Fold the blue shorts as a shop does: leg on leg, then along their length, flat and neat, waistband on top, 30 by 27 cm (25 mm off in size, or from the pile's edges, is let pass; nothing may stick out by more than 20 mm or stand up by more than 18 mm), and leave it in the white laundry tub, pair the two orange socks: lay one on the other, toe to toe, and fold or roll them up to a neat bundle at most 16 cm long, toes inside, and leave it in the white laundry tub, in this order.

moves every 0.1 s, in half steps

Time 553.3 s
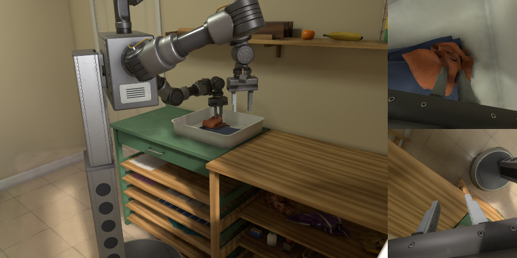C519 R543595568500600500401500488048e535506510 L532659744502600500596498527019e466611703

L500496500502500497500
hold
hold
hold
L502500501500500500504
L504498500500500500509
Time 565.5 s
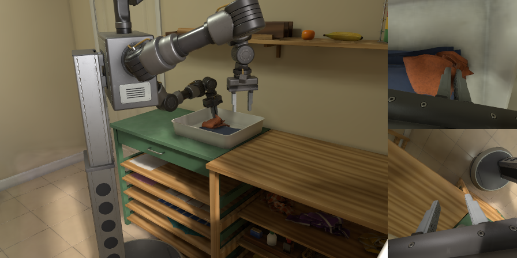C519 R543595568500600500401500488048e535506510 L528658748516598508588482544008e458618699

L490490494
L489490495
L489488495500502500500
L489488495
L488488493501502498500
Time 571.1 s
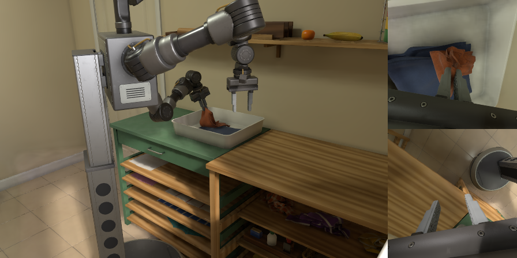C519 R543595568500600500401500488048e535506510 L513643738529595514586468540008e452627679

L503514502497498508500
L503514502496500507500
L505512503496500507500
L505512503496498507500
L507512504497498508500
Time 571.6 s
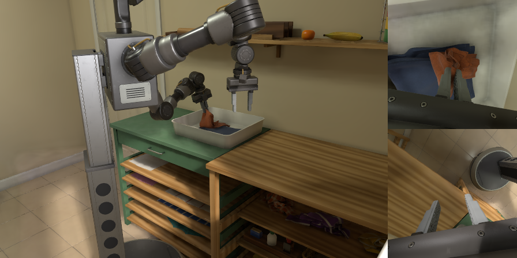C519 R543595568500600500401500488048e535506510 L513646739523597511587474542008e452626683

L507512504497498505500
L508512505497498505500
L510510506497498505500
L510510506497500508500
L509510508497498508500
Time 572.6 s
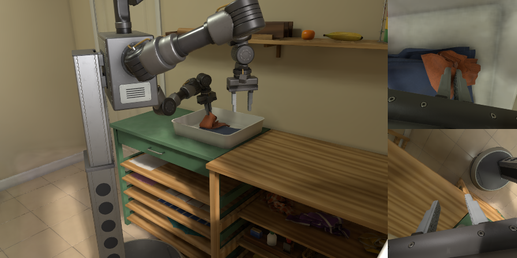C519 R543595568500600500401500488048e535506510 L518652743512599506588486546008e456622692

L510504506498500503500
L507504504
hold
hold
L500500500
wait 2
L502502504499498502500
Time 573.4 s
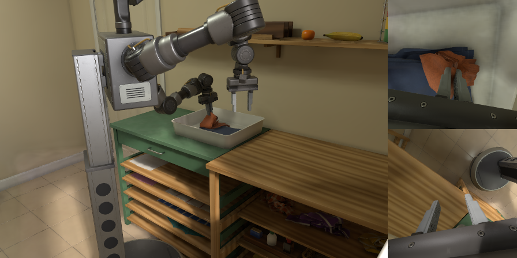C519 R542595568500600500401500488048e535506510 L520652743511599506588487546008e457621694

L504502505498498503500
L507502507
L507502507498498503500
L509504508
L509504508500498504500
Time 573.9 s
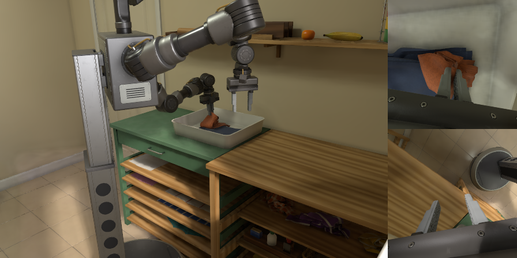C519 R543595568500600500401500488048e535506510 L521653745509600504588490547008e459619696

L511504509500498504500
L510504511498498503500
L510506511498496503500
L511506512498496503500
L513504510498498503500
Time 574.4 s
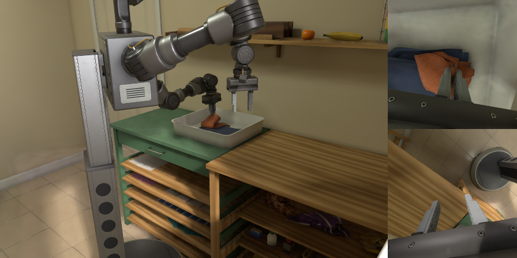C519 R543595568500600500401500488048e535506510 L524654747505600503587494549008e461616701

L511506509498498503500
L513506510498498503500
L511508512498496503500
L513506510498498503500
L513506510498498503500
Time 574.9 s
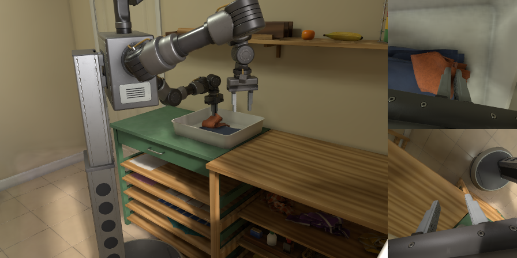C519 R543595568500600500401500488048e535506510 L527656750502600501586497551007e464612705

L513508510498498503500
L511508509498498503500
L511508509498498503500
L511508509498498503500
L509506508498498503500
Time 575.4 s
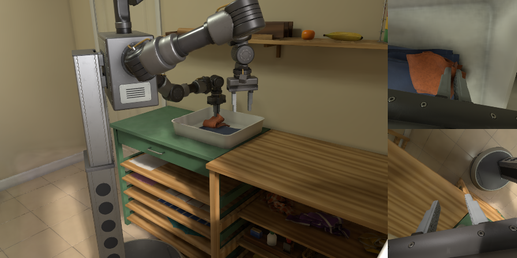C519 R543595568500600500401500488048e535506510 L530658752499600499585501553007e467607709

L507508507498498503500
L507506507498500503500
L506506506498500503500
L508504505
L507504504499498502500
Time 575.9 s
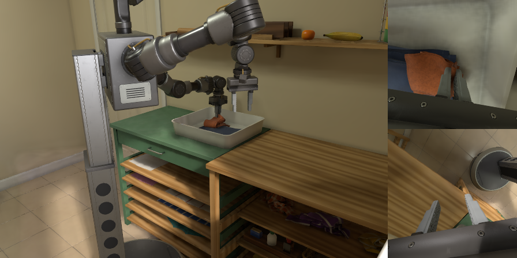C519 R543595568500600500401500488048e535506510 L532660754496600498585505553007e470602712

hold
L502500501
hold
hold
L500502500
L500504500
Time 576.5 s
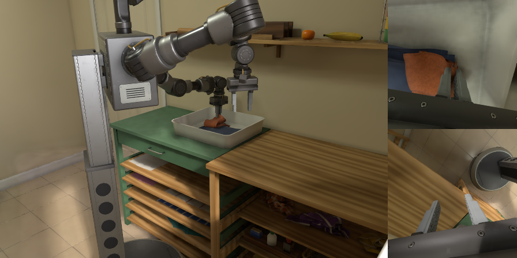C519 R543595568500600500401500488048e535506510 L533660754495600497584505554007e471601713

L500506500
L500506500
L500508500
L500508500
L500506500
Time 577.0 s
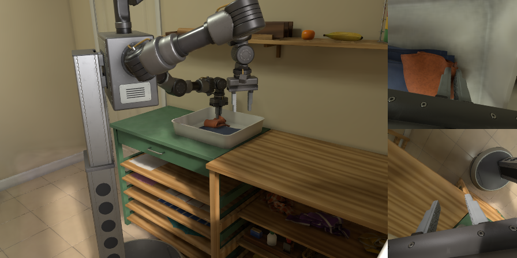C519 R543595568500600500401500488048e535506510 L533662754495600497584505554007e471601713

L502504501500500500508
hold
L503500502500500500513
L505500503
L505500503500500500505
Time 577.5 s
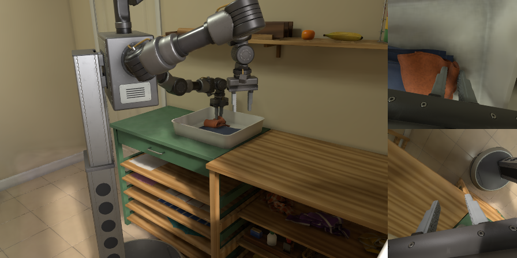C519 R543595568500600500401500488048e535506510 L533663755495600497584505554020e472599714

L505500503
L507500504500500500507
L507500504
L505500503
L505500503
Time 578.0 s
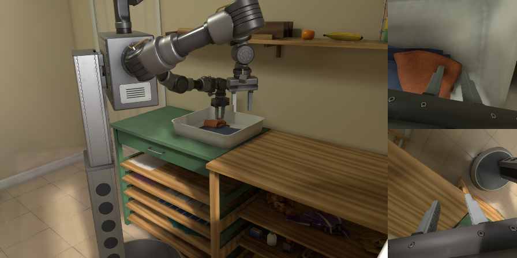C519 R543595568500600500401500488048e535506510 L535663756495600497584506554033e474596715

hold
L502496501501500498500
L500494500
L500492500501500498500
L500490500502500497500
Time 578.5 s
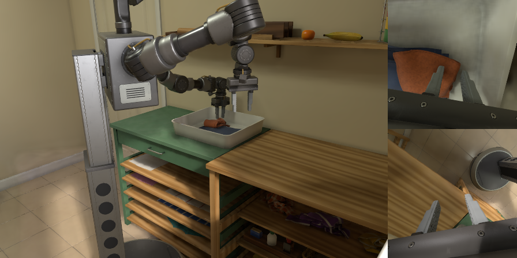C519 R543595568500600500401500488048e535506510 L535662756496600498584505554033e474596715

L500490500502500497500
L500488500502500497500
L498488499502500497500
L498488499503500495500
L498486499503500495500
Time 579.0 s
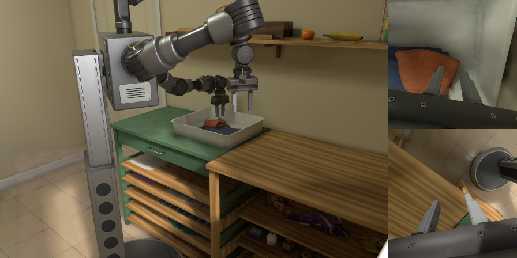C519 R543595568500600500401500488048e535506510 L535659756499600500584500554033e471600713

L500484500503500495500
L499484497502500497500
L499484497502500497500
L498484499503500495500
L498484499503500495500
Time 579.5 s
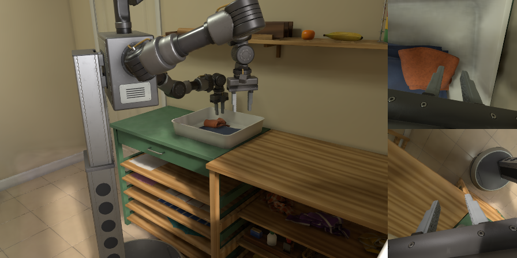C519 R543595568500600500401500488048e535506510 L535655756503600502584496554033e469604711

L497484498503500495500
L497482498503500495500
L497482498503500495500
L498482496503500495500
L498482496503500495500
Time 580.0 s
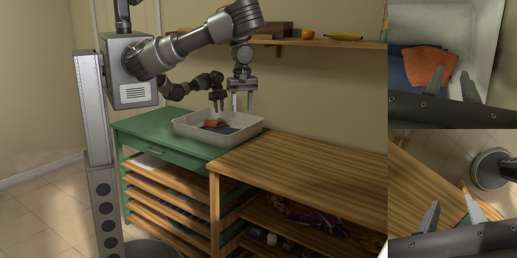C519 R543595568500600500401500488048e535506510 L534651755508600505584490554033e467607708

L496482495
L495484497502500497500
L495484497502500497500
L497486498503500495500
L498484496
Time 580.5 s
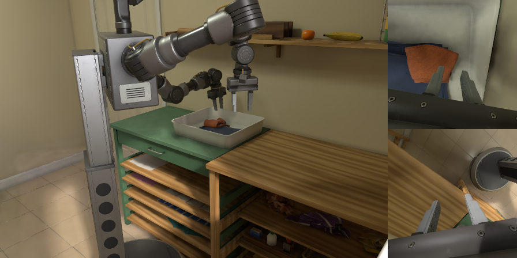C519 R543595568500600500401500488048e535506510 L534647754512599507583486553033e466610706

L498486496502500497500
L498488496502500497500
L498490496
L497490498501500498500
L498492499
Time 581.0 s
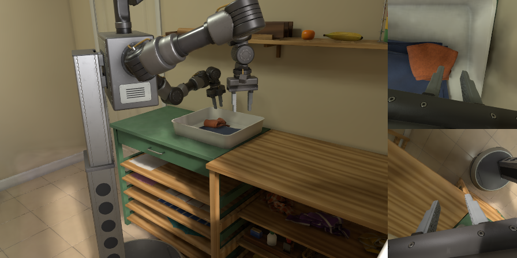C519 R543595568500600500401500488048e535506510 L533644753514599509583483553033e466611704

hold
hold
hold
L497492498502500497540
L493484496504500493540
L491478492506500490540
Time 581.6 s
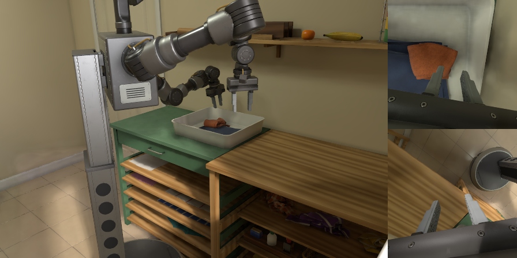C519 R543595568500600500401500488048e535506510 L532642753516598510583481553041e465612703

L489476491506498490540
L487474490509498489535
L485472490509498489500
L483472489508498486500
L482470487510498485500
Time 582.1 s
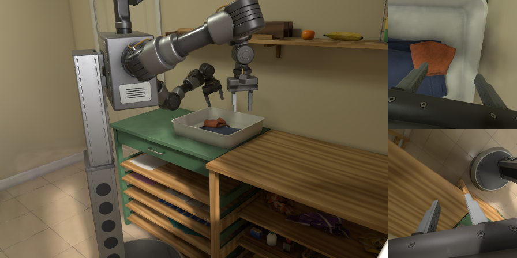C519 R543595568500600500401500488048e535506510 L529636751525595517580470552090e461617698

L481468486510498485500
L479466485510498485500e477522476
L479468485510498485500e474522477
L477470483510498487500e475520475
L476470482510498487500
